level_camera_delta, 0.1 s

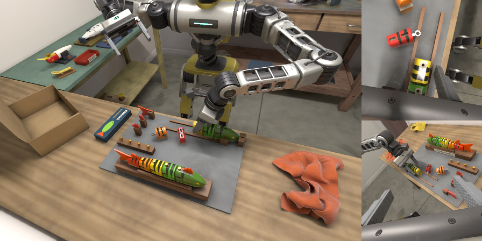R -192 311 674, 51 52 -69, -86 22 -47, 110. L 26 535 485, -38 91 14, 36 1 93, 47. Base. Camera 595, -5 72 69, 100 7 0

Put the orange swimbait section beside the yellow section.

R500500500 L487475499500493500500
